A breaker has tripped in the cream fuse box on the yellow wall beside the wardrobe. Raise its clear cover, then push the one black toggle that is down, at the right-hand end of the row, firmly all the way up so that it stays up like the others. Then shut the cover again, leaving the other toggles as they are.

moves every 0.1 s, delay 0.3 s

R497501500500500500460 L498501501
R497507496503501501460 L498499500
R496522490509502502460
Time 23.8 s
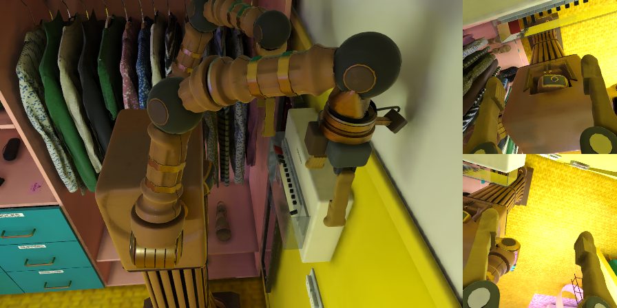C543 R535599340497600500506500400100e469577368 L519620415500600500507500400100e475579478

R495540484515503504460
R494551480519504505460
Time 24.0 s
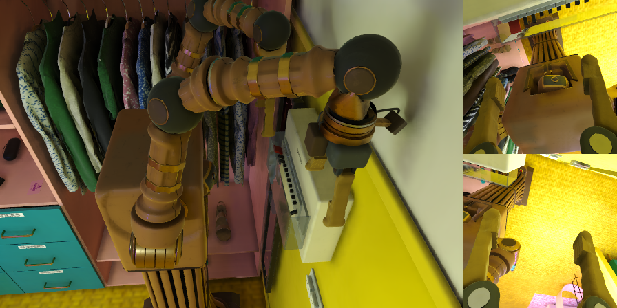C543 R535599340496600500506500400090e469577368 L519620415500600501507500400100e475579478

R492556479520504505460
R489558480521504505472e527504463
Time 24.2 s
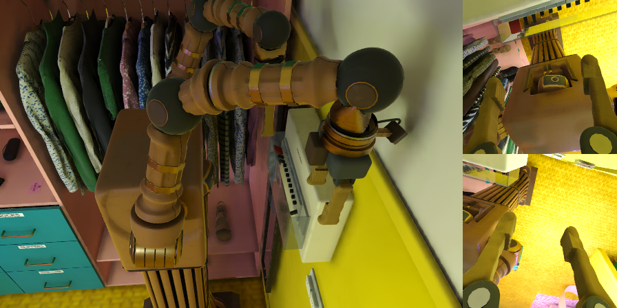C543 R534604338495600506505506400051e469576367 L519620415500600500507500400100e475579478

R486559483521505504500e527506462
R484561485522505504500e529508459
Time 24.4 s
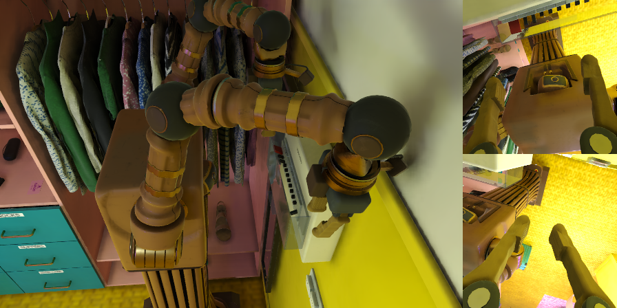C543 R534613334491598517502518402019e469576363 L519620415500600500507500400100e475579478

R482563488522505504500e534511464
R480562490522505503500e537513465
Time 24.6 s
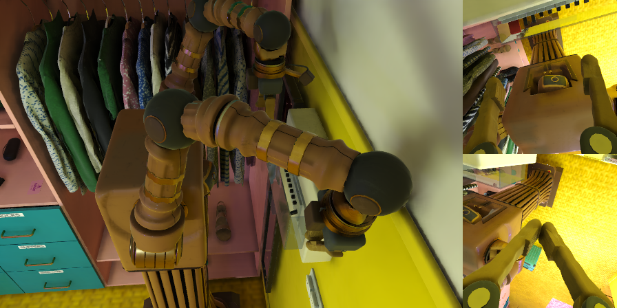C543 R533623331489595530499530405000e470575357 L519620415500600500507500400100e475579478

R477560495522505503500e541516470
R475558499522504502500e541518468
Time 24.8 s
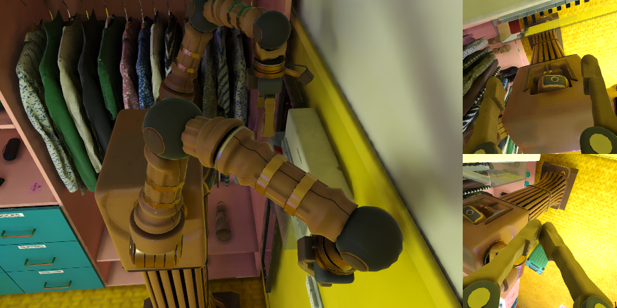C543 R530634329488590543496542410000e470576351 L519620415500600500507500400100e475579478

R473556503522504501500e543522470
R473554506522505500500e541524466
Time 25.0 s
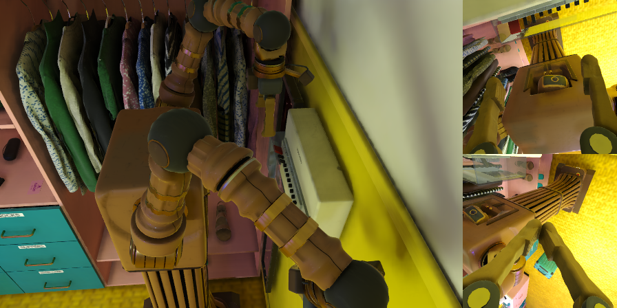C543 R527644327487583555492554416000e473576346 L519620415500600500507500400100e475579478

R473552510522505499500e536527461
R474550515521505499500e530529454
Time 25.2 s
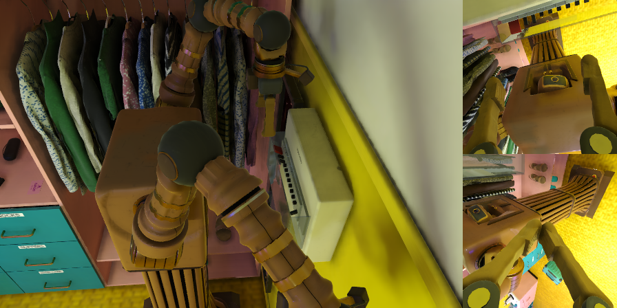C543 R523654327487574566489565425000e477578341 L519620415500600500507500400100e475579478

R475549520521505499500e527534450
R477547525522504499500e527539448
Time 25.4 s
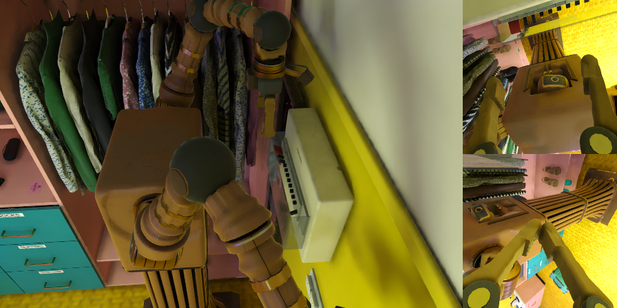C543 R520661328489567573488572432000e482581336 L519620415500600500507500400100e475580478

R481545530522504499500e527546449
R485543534522504499500e527553450
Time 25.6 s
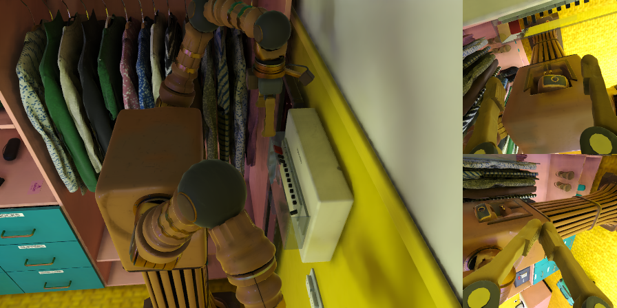C543 R516670330491557582486581443000e485585328 L519620415500600500507500400100e475580478

R489540540521504499500e527559454
R493536544521504499500e520564452
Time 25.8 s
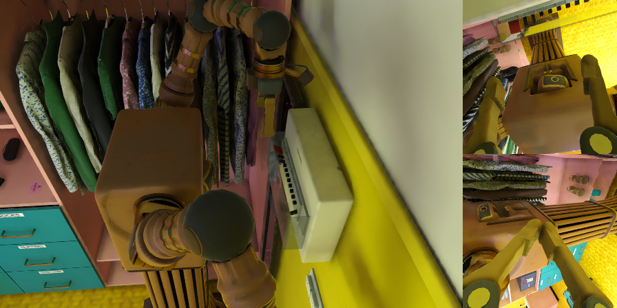C543 R511681335494542590485589457000e488590319 L519620415500600500507500400100e475579478

R497530548521503499500
R502523549520503500500
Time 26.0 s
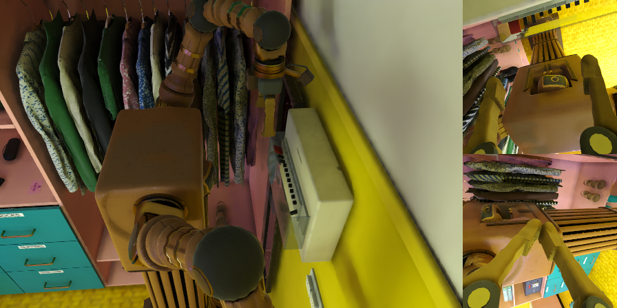C543 R510688341497530595485594470000e491598310 L519620415500600500507500400100e475580478

R506513549518503500500
R510503547516503499500
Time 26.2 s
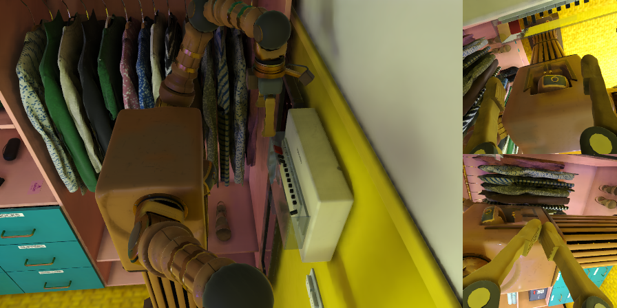C543 R509693347498520598485597480000e494607301 L519620415500600500507500400100e475579478

R513494544515503499500e519541497
R515486539513503499500e520530504
